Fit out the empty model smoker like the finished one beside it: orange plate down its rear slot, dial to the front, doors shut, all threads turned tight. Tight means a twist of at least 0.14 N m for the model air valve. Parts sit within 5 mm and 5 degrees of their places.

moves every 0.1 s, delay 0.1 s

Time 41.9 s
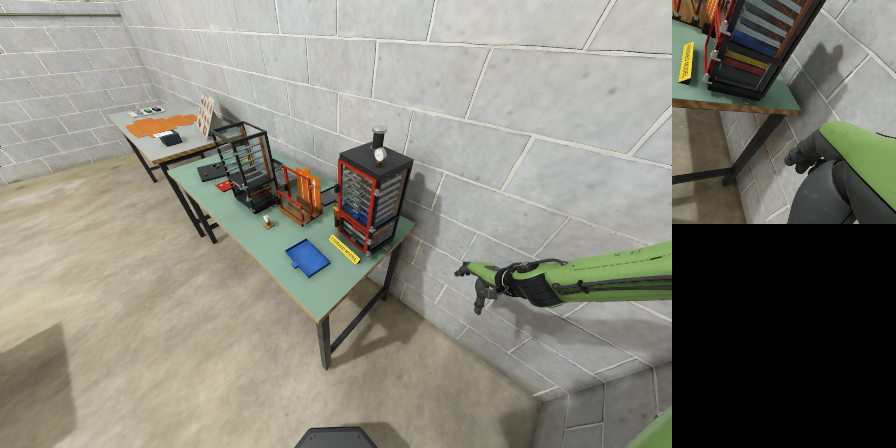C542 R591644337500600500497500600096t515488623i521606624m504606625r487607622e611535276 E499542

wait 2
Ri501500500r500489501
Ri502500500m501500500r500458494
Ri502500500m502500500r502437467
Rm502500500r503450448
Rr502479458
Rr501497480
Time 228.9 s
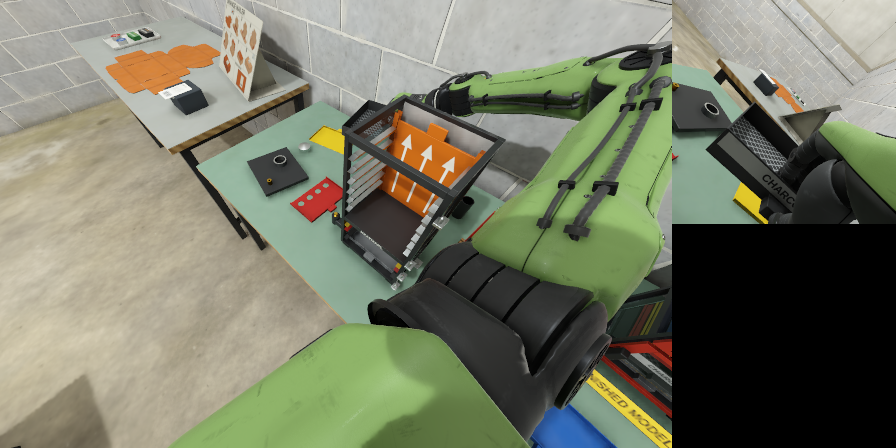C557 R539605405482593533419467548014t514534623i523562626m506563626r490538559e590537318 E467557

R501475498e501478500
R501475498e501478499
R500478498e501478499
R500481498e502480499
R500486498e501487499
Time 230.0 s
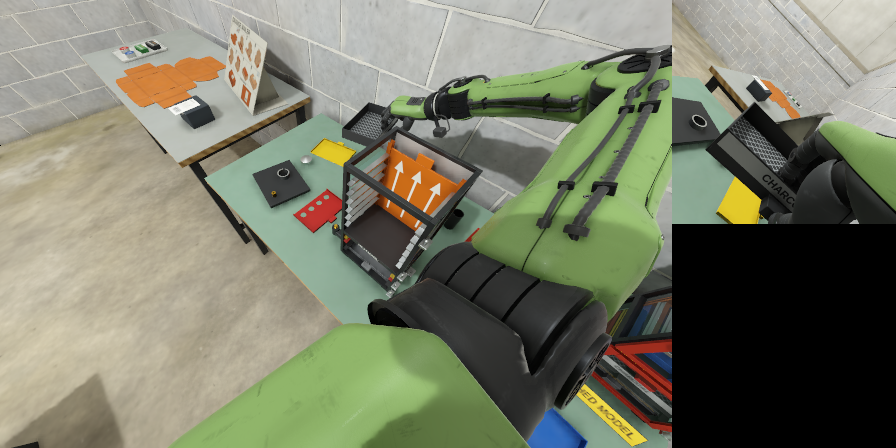C557 R539606404483593533419468549014t514534623i523562626m506563626r490538559e590537318 E467557

R483483493501492502500
R474474488501488503500
R468469482501485504500
R466465478501483504500
R468464475501482504500
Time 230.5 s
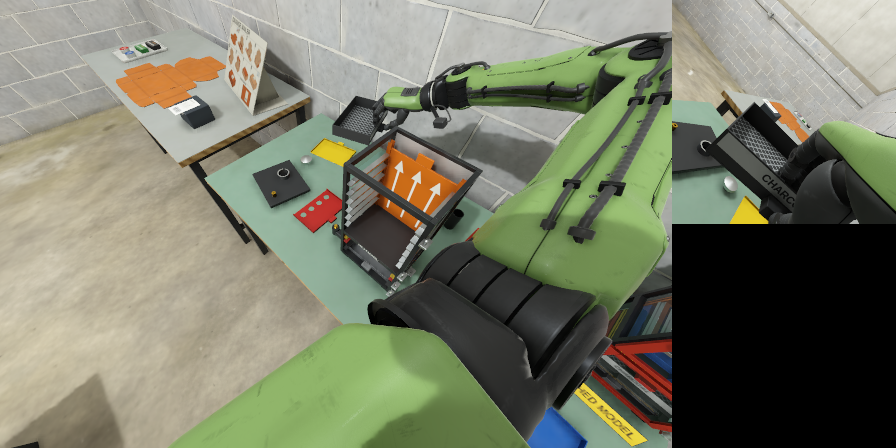C557 R529597400475592531413464535014t514534623i523562626m506563626r490538559e589533318 E467557

R471464473501481503500
R474465471501481503500
R476465469501481502500
R479466467501481502500
R482466465501481501500
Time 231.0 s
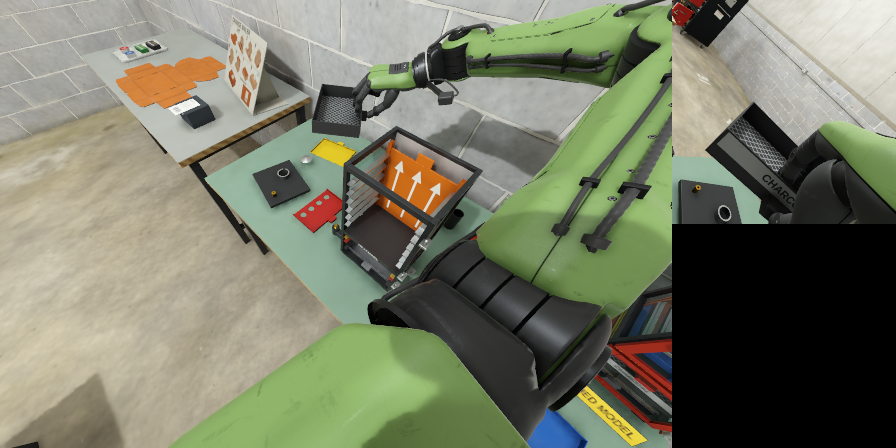C557 R514580386462590522408460505014t514534623i523562626m506563626r490538559e587524317 E467557

R485468464500481501500
R487469462500481500500
R490470461501481500500
R493471461501481499500
R497473461501482499500
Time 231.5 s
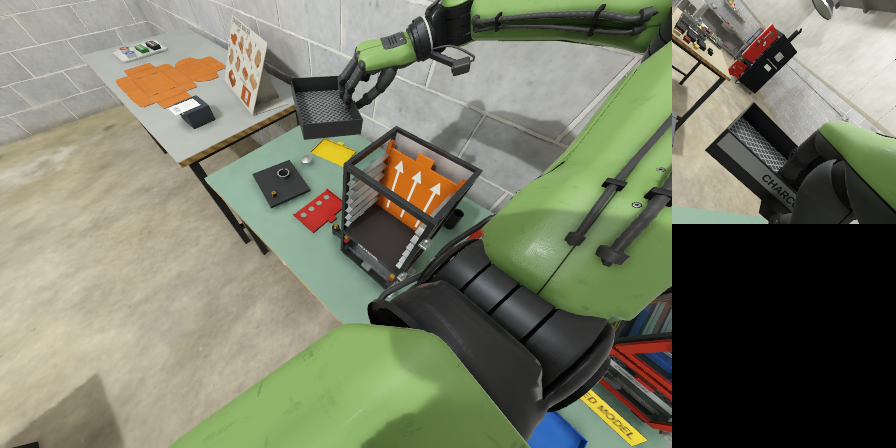C557 R506564367457590509412461474014t514534623i523562626m506563626r490538559e586515313 E467557

R499475461500482498500
R502477463500483498500
R503482470500486498500
R503487478500490498500
R502493488
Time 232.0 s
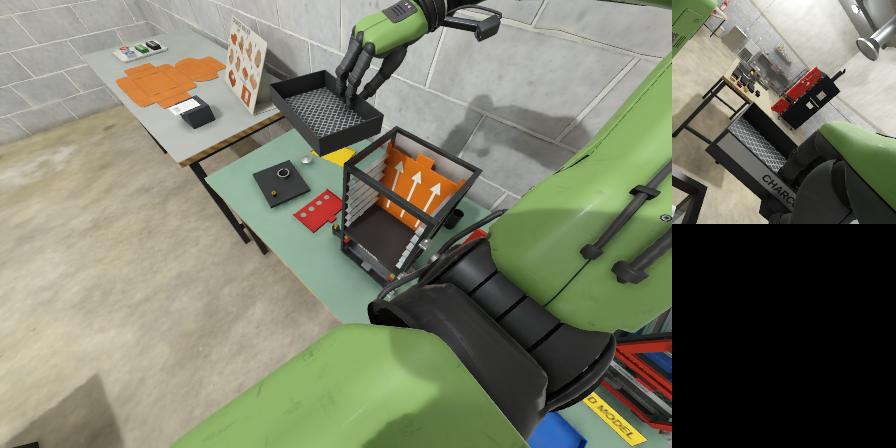C557 R506552349460592498422465448014t514534623i523562626m506563626r490538559e585508308 E467557

hold
hold
hold
hold
hold
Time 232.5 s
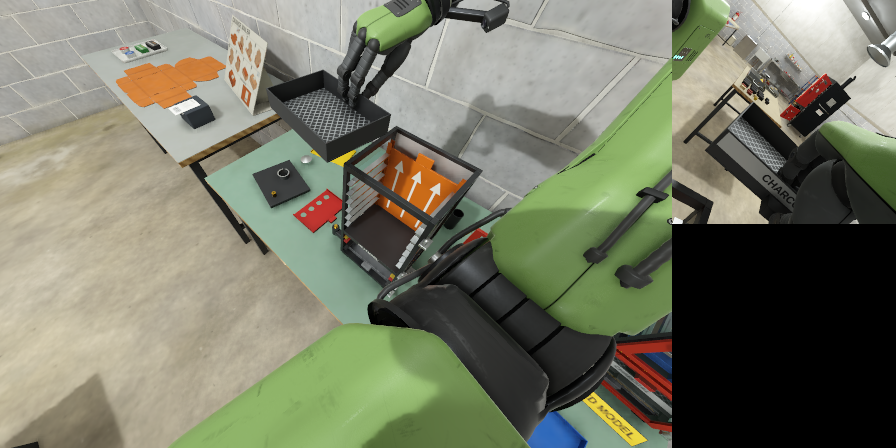C557 R506550346461592497424466445014t513534623i523562626m506563626r490538559e585506307 E467557

R500500500
hold
hold
hold
R501499499
B500500496
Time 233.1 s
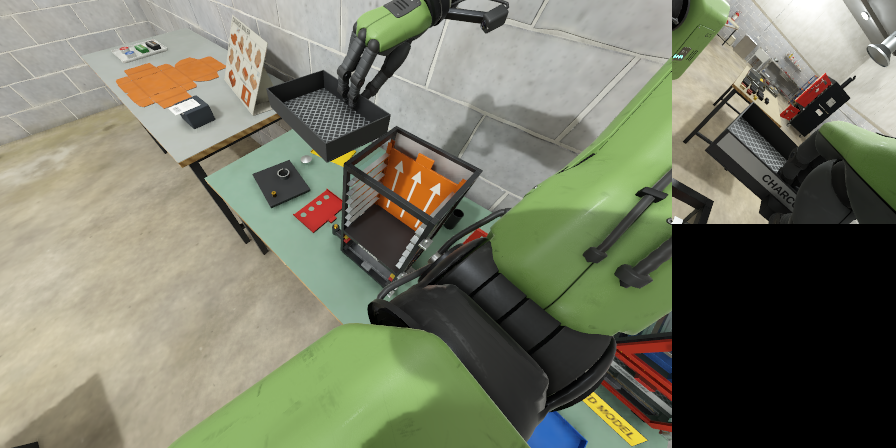C557 R506550346461592497424466445014t513534623i523562626m506563626r490538559e585506307 E467557

B500500491
B500500485
B500500480
B500500475
B500500470
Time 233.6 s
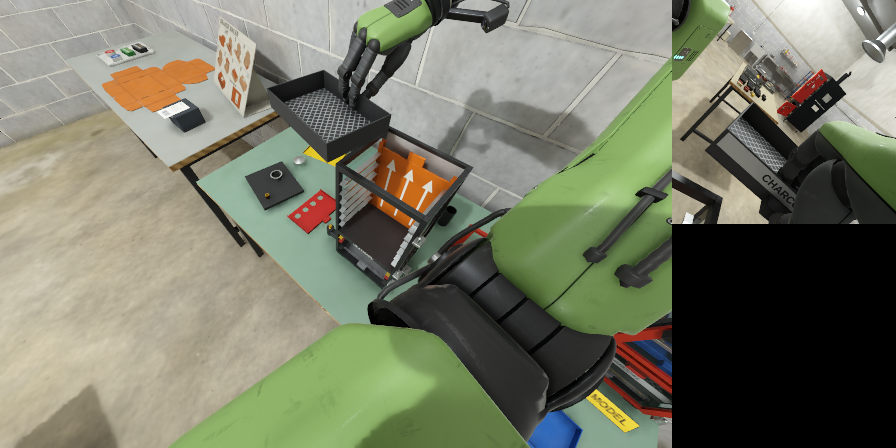C557 R507550346461592496424466445014t513534623i523562626m506563626r490538559e584506308 E467557

B500500466
B500500461
R501499500 B500500457
B500500452
B500500448
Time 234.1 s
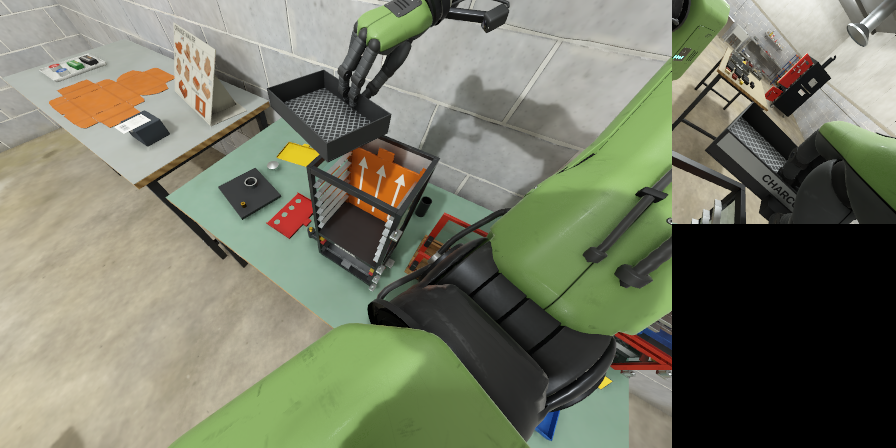C557 R507550346461592497424466445014t513534623i523562626m506563626r490538559e583506309 E467557

B500500443
B500500439
B500500436
B500500433
B500500429
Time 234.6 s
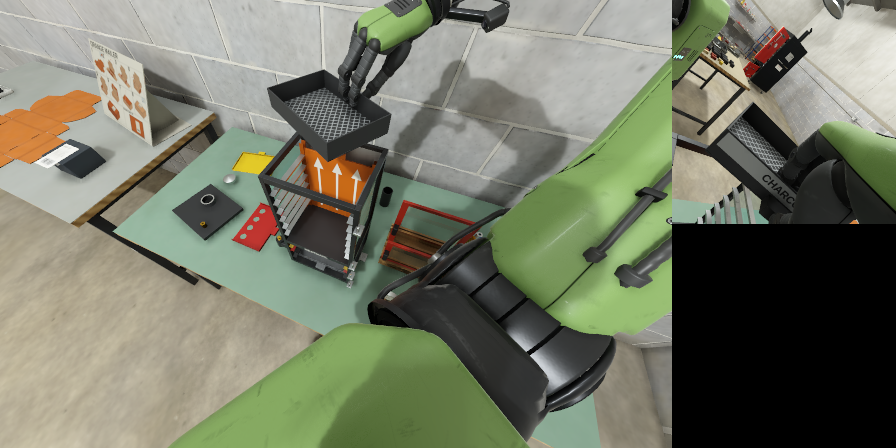C557 R507550346461592497424466445014t513534623i523562626m506563626r490538559e583506309 E467557

B500500425
B500500422
B500500420
B500500418
B500500415
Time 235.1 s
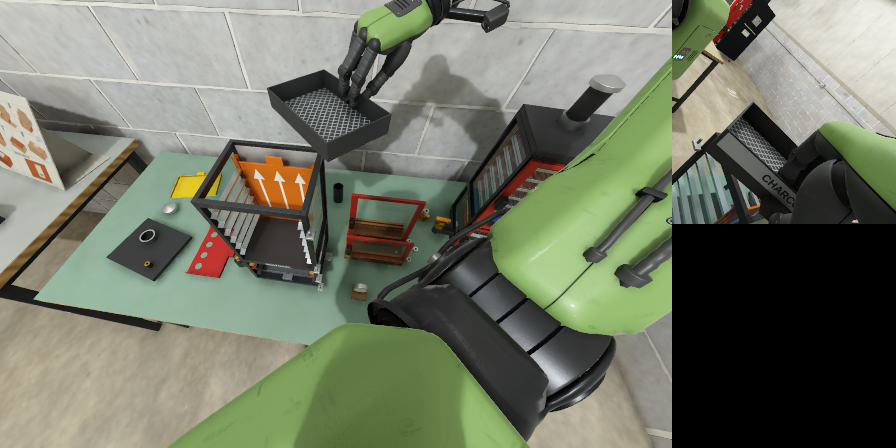C557 R507550346461592497424466445014t513534623i523562626m506563626r490538559e582506310 E467557

B500500413
B500500411
R501499499 B500500410
R501499499499500500500 B500500409
B500500408
